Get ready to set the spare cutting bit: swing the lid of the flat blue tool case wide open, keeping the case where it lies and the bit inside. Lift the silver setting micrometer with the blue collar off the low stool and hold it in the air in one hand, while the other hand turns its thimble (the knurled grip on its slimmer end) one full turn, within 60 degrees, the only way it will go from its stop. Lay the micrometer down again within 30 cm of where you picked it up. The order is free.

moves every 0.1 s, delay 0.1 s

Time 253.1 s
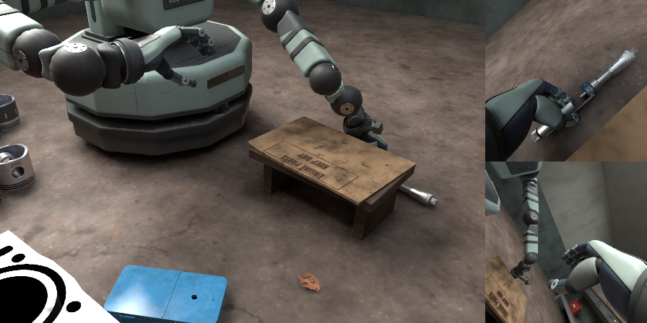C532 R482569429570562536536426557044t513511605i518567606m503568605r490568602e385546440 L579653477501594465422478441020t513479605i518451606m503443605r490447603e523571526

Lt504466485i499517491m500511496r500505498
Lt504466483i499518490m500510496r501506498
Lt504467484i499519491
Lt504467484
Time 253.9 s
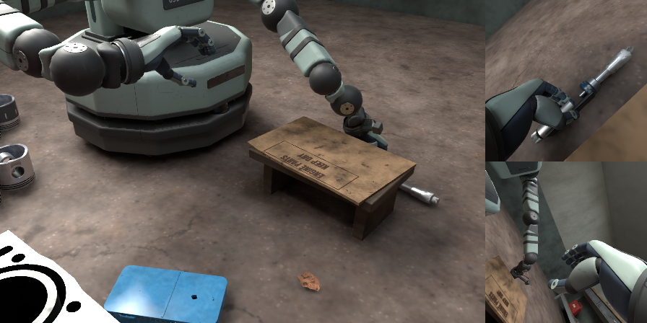C532 R482569429570562536536426557044t513511605i518567606m503568605r490568602e385546440 L579653477501594465422478441012t514474604i517452605m504448604r490449602e523571526

L500496501e507491500
L501491502e514482500
L502483503e520472502
L502476503e522466505
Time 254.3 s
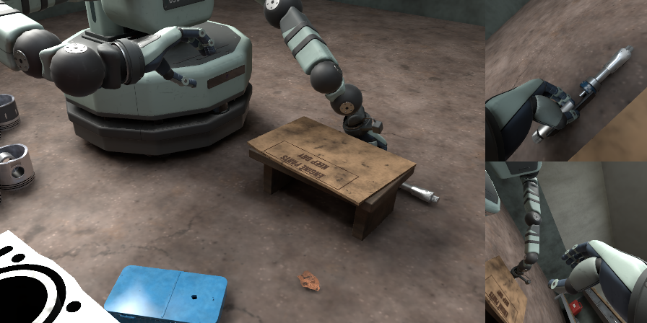C532 R482569429570562536536426557044t513511605i518567606m503568605r490568602e385546440 L579652478500594466422478441012t514474604i518452605m504447605r490449602e526567526

L501469506
L500469508t502468484i498521490m500510496
L500472507
L499479506
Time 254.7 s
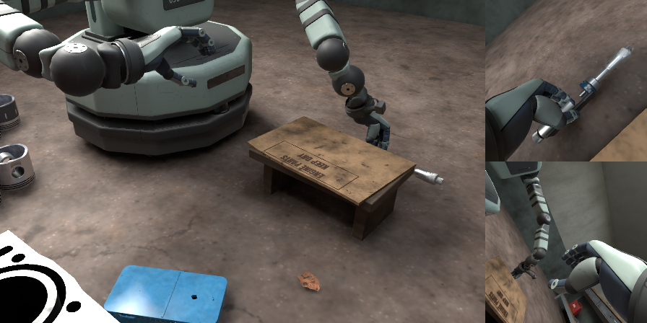C532 R482569429570562536536426557044t513511605i518567606m503568605r490568602e385546440 L579641480501594465422478441012t514474604i518452605m504447605r490449602e535552529

L500487503
L500495502
hold
hold
